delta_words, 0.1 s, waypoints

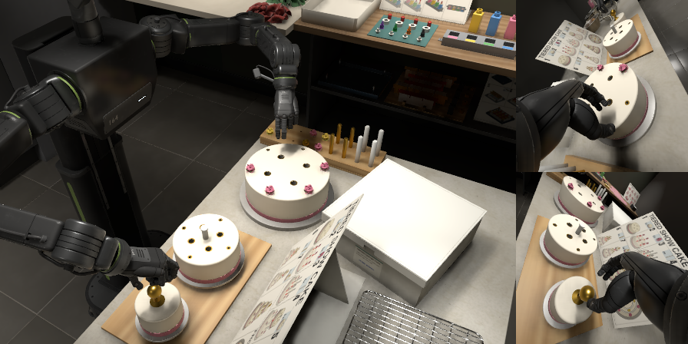R -224 754 522, 0 100 0, 92 0 40, 44, tips 13 11 104, 20 67 105, 5 68 105, -8 34 56, -18 32 50. L 46 761 1016, 0 100 0, 0 0 100, 32, tips 12 -17 104, 20 -62 106, 5 -62 105, -9 -34 55, -18 -33 50. Base. Camera 1811, -2 67 74, 100 2 0

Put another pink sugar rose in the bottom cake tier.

R near 1 cw 1t500500500m500500500r500500500l500501499 L right 54 down 16 away 69 tipaway 0 open 1t500501500i500500500m500500500r500500499l500500500 B500500500
